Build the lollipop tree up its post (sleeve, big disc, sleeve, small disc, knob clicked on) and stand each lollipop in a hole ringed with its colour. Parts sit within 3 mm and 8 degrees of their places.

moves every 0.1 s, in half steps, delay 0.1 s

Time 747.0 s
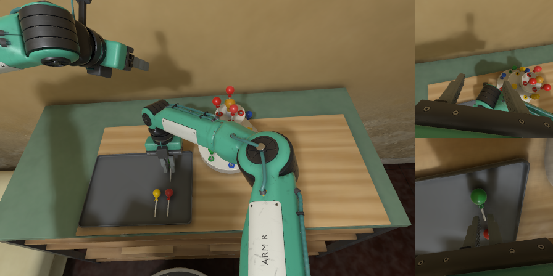C557 R457681339501593462600500502014e523600300 L450591367522576562594500467070e346561321

R501522497
R501510497
hold
hold
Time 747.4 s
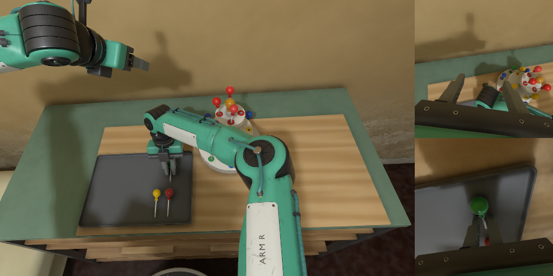C557 R457686339501593463600499501014e522604300 L450591367522576562594500467070e346561321

R501498497500500500494
hold
R501498497500500500494
hold
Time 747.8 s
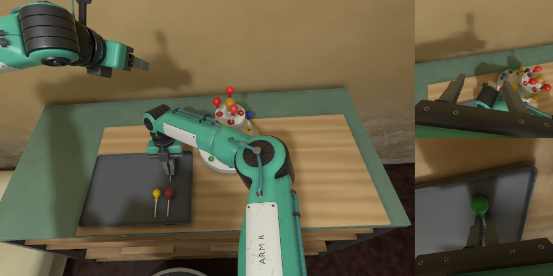C557 R457686339501593463600499501003e522604300 L450591367522576562594500467070e346561321

R502494499
R505470497503498501500
R512440498505496502500e521456500
R537424497515492503500e553434493
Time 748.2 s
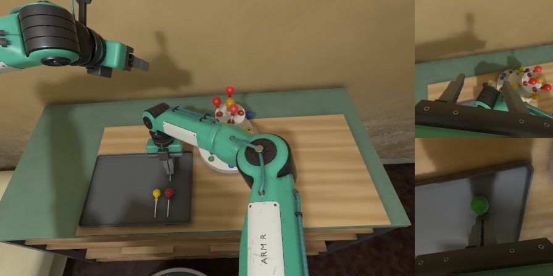C557 R457682339501593464600500502002e523602300 L450591367522576562594500467070e346561321

R558424498525486504500e578426484
R561444498525486504500
R548468496518488504500
R524486498510494501500
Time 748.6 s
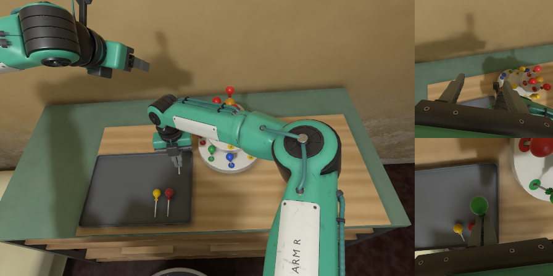C557 R468669339501598479599501510002e537588297 L450591366522576562594500467070e346561321

R508494498
hold
R501498497
R505498497
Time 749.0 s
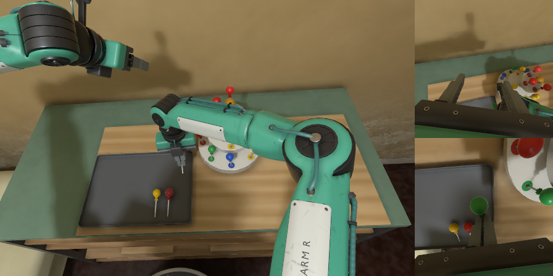C557 R469668339501598482599501512002e540586296 L449591367522576562594500467070e346561321

R517490497508496502500
R534482499516492505500
R556472498524486507500
R572464499530482509500e588464456
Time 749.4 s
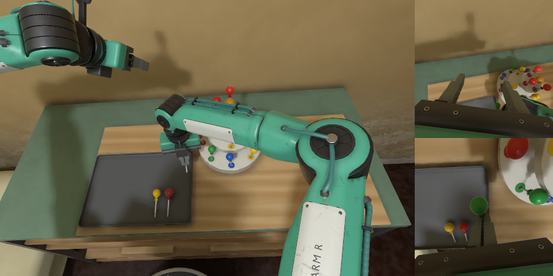C557 R473667339500599487599501515002e545584294 L450591367522576562594500467070e346561321

R579460498532480512500e597462444
R577460498532480512500e599476438
R576460497532480512500e601486430
R574458498531480515500e596496426
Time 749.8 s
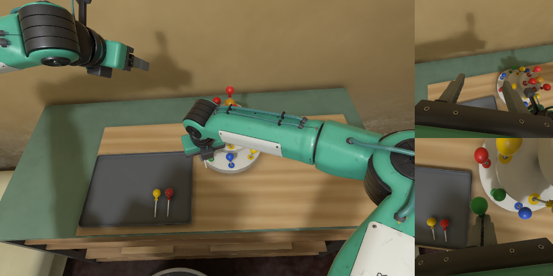C557 R490658339492599512595504531002e565577283 L450591367522576562594500467070e346561321

R576458497531480515500e598504416
R575458495532480517500e594512409
R571462497530480518500e587520406
R571464500529480518500e578530406
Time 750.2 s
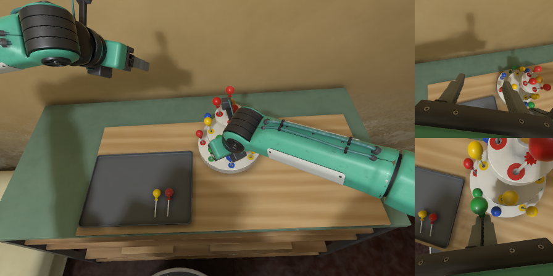C557 R505650338479592532589505546002e584577265 L450591367522576562594500467070e346561321

R570472507527480519500e568542412
R570482511528478521500e558546415
R570494523528478521500
R566510532526478522500
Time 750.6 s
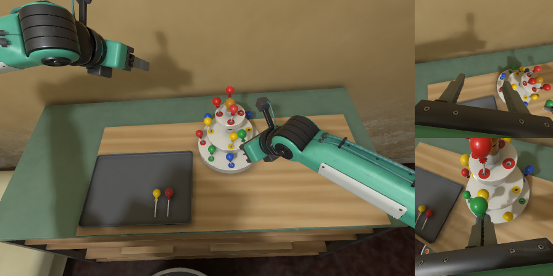C557 R520645340460580545580506560002e599584246 L450591366522576562594500467070e346561321

R565532546526480522500
R563550559526482522500
R553564567522484520500
R539572570518486515500
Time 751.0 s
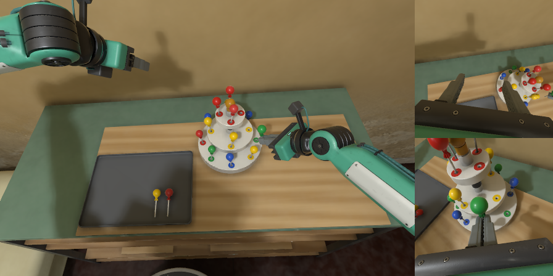C557 R534652350442564551570506572002e603600238 L450591366522576562594500467070e346561321

R519574567513488511500e465582549
R501570564509492509500
R479552553507496505500
R466534537504498503500
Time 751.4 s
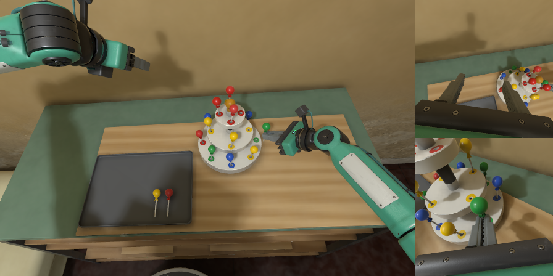C557 R538668364434555551564506577002e598618246 L450591367522576562594500467070e346561321

R471512518
R487502505
hold
hold
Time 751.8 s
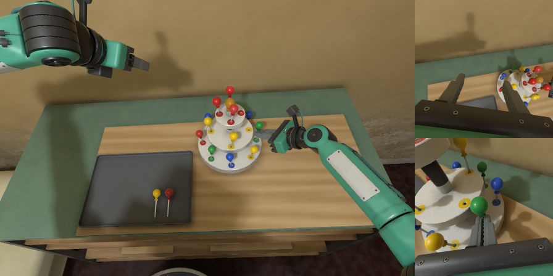C557 R534671368433554551563505577002e594622251 L450591366522576562594500467070e346561321

hold
hold
R496496497
R495496498
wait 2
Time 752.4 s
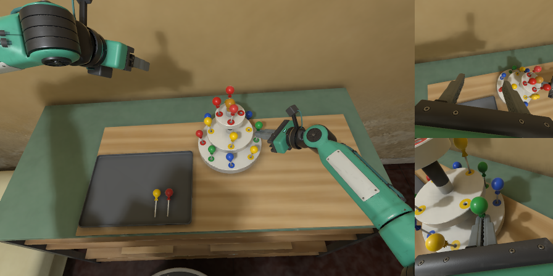C557 R533671368433554551563505577002e593622251 L450591366522576562594500467070e346561321

hold
R499500498
R501504497
R501508497502500499500
R501508497
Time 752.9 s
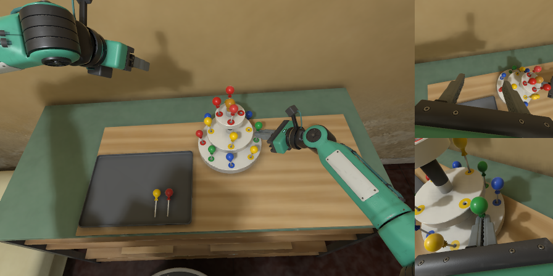C557 R533672368433554551563505577002e593623251 L450591366522576562594500467070e346561321

R501510497
R499508498
R499508498
R499508498
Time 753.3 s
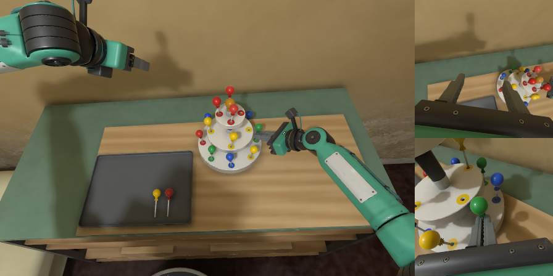C557 R534674368433554551563505577002e593624251 L450591366522576562594500467070e346561321

R499510498
R499510498
R499506498
R499502498
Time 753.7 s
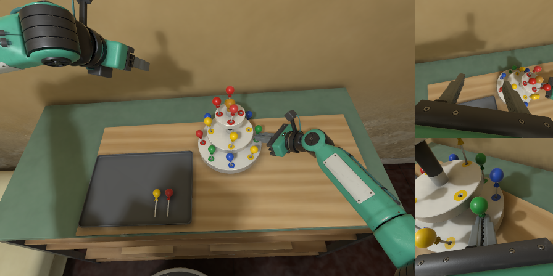C557 R534676368433554551563505577002e592626251 L450591366522576562594500467070e346561321

hold
hold
R499498498500500500512
hold
hold
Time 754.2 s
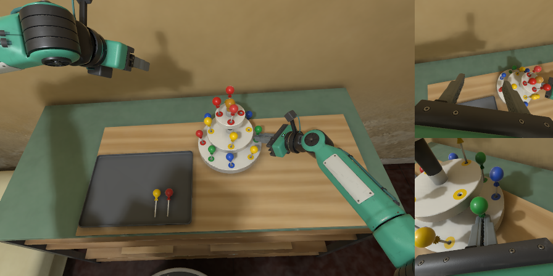C557 R534677368433554551563505577012e592626251 L450591366522576562594500467070e346561321

hold
R510492490e505490497
R529480475
R544476448497502495500
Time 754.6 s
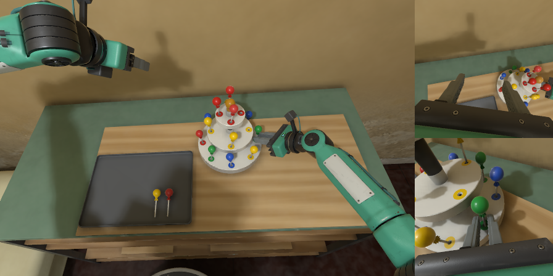C557 R534676367433554551563505577014e593625251 L450591367522576562594500467070e346561321

R544478418491506489500
R534486401484512484500
R520494393479514479500e540428436
R498500405477516479500e525424463
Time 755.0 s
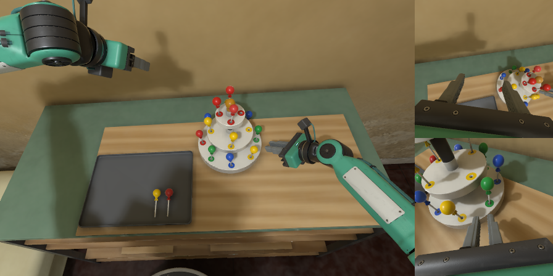C557 R543672352440561551567505574014e602616238 L450591366522576562594500467070e346561321

R469502428476516477500
R444502449473516476500
R430500461473518476500
R424500467472518479506
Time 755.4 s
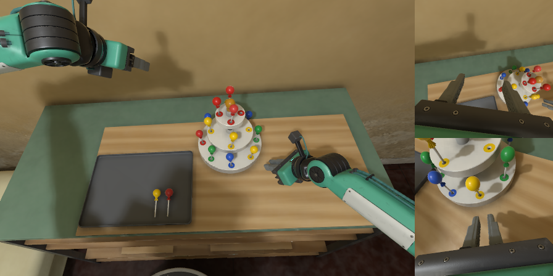C557 R538673337456578545576505565014e605601235 L450591366522576562594500467070e346561321

R423498469472518479500
R422498470470518480500e453466588
R418498472470518480500e444466593
R416498471471518482500e431470598
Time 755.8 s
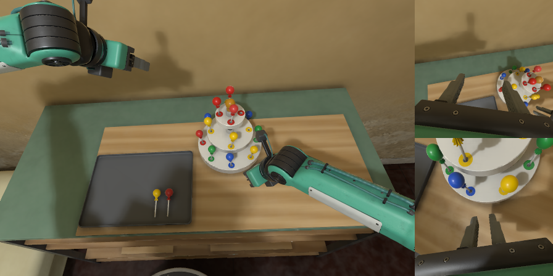C557 R522673331474591533585505553020e598593250 L450591366522576562594500467070e346561321

R414498472470518483500
R416496471470518483506
R413498471468518483500
R413494471469518485500
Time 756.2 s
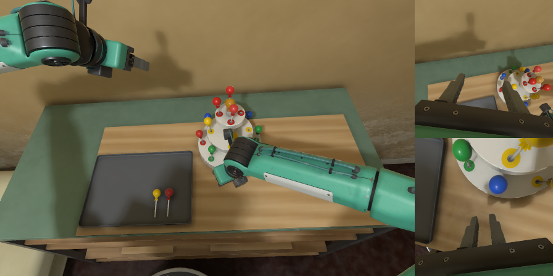C557 R505673326489598515591504540021e583587269 L450591367522576562594500467070e346561321

R413494471468516488500e404492574
R413496471468516488500e404500567
R413494471468516488500e405510560
R413494471466516489507e406516552
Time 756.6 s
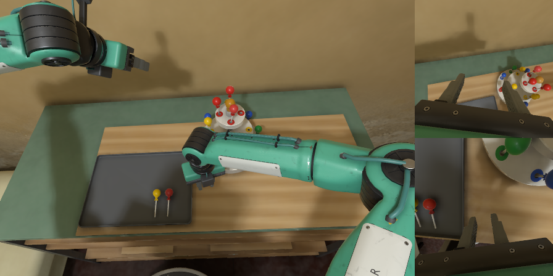C557 R486672320499600493596503528026e564586285 L450591367522576562594500467070e346561321

R413494471467516491500
R411494472467516493511
R410494470467516493500
R415498470468516495500
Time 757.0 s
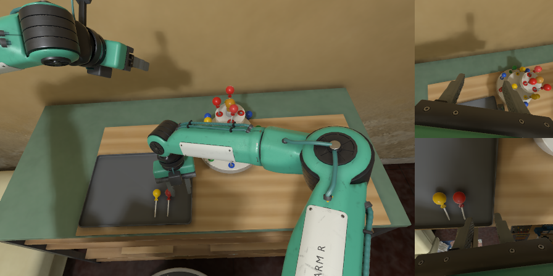C557 R467671315504595469599501516038e545590295 L450591367522576562594500467070e346561321

R420504471469516494500
R433518478475512496500e431540516
R452532483483508498500 Le501498502
R476530490491504500500
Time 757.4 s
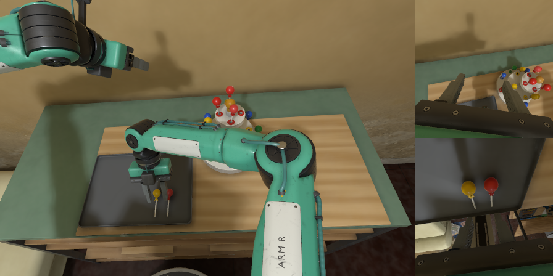C557 R451673310503586448600499505038e529598300 L450591367522576562594500467070e346561321

R493516495
hold
hold
R501498497500500500500
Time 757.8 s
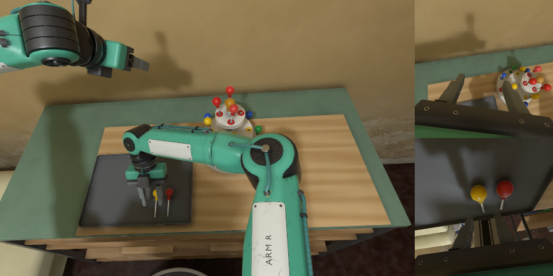C557 R447677309502583445600500503038e525602300 L450591367522576562594500467070e346560321

R501506497500502500486
R500522500500504500500
R501532502501504502486
R502534499501504502500
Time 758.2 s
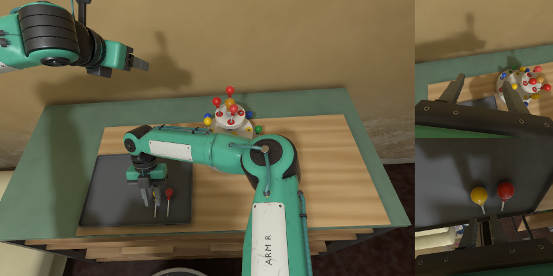C557 R447679309501583445600499502024e525603300 L450591367522576562594500467070e346560321

R501526497
R501516497
hold
hold
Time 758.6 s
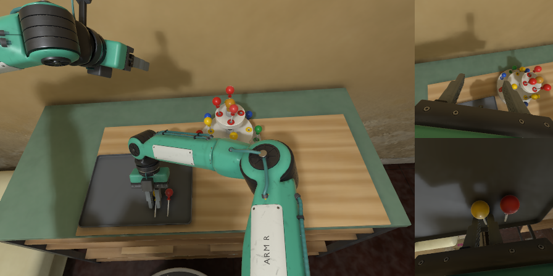C557 R447685309500583445600500500014e524607300 L450591367522576562594500467070e346560321

R501498497500500500494
hold
hold
hold
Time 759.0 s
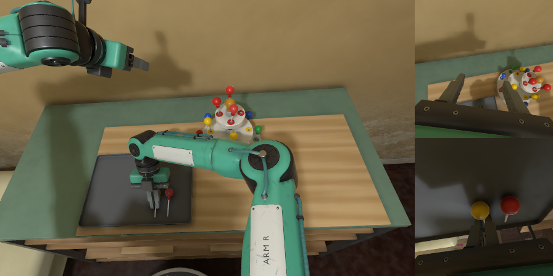C557 R447685309500583445600500500006e524607300 L450591367522576562594500467070e346560321

R502498499500500500493
hold
R502494499
R503470498
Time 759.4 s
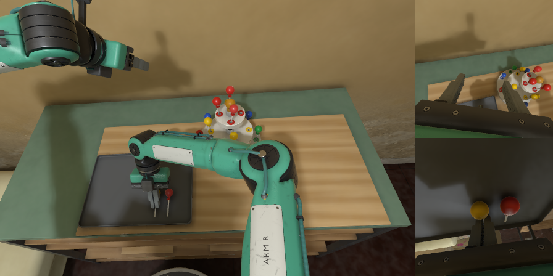C557 R447685310500583444600500500002e524607300 L450591367522576562594500467070e346560321

R512444500504498500500
R535428513514492501500
R557428524523488504500
R559446524523488504500
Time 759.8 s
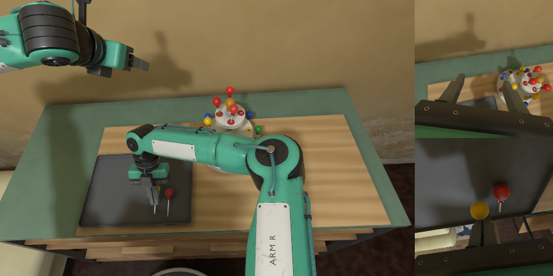C557 R450676311501586448600500502002e528601300 L450591367522576562594500467070e346560321

R546468518517490502500e540462489
R525486509510494501500e518478495
R509494504504496500500
hold
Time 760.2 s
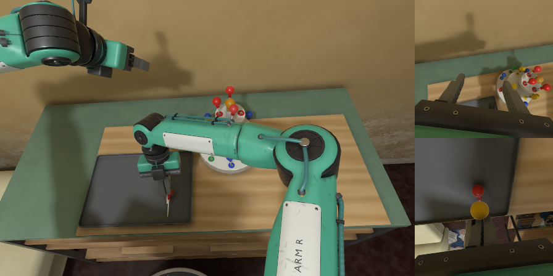C557 R459668315503592460600501509002e538591297 L450591367522576562594500467070e346560321

R501498497
R505496497
R519490505507498501500
R536482515514492504500
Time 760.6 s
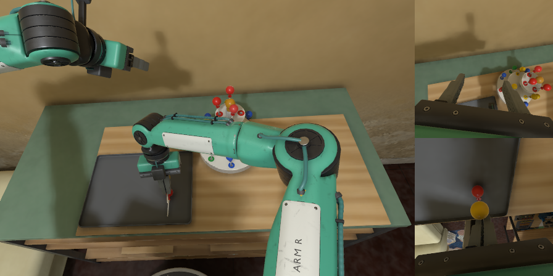C557 R460668315503592460599501510002e537591297 L450591367522576562594500467070e346560321

R557472525522486506500
R572466531529484507500
R581462535533482509500
R581460535533480509500e580460455
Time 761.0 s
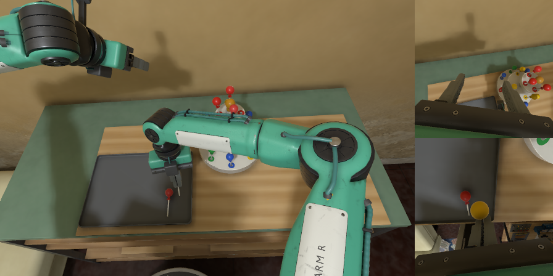C557 R470663320503597474598502519002e548585293 L450591367522576562594500467070e346560321

R579460536531480510500
R578460537531482510500
R578460537530482513500
R577460535529480516500
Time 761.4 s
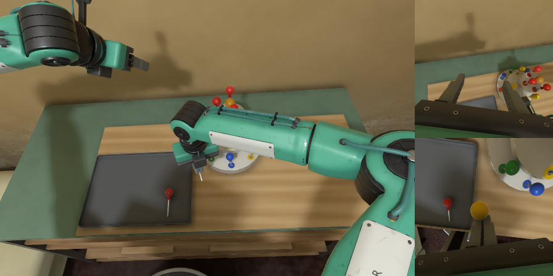C557 R487655328498600497594503533002e565579283 L450591367522576562594500467070e346561321

R577462535529480516500
R577462535529480516500e573510434
R573466537528482517500e565514436
R570468539529482518500e559522437
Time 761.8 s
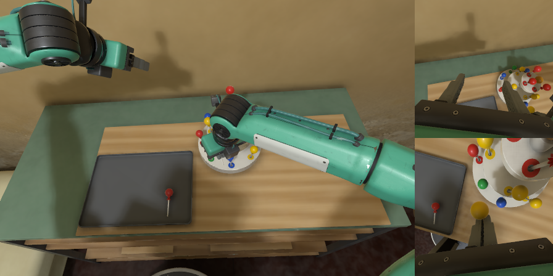C557 R503647335486598517588504547002e582579269 L450591367522576562594500467070e346561321

R566476541527480519500e554534440
R565480544527480519500e544540448
R563492547525480520500e536550457
R559500552526480522500e527556467
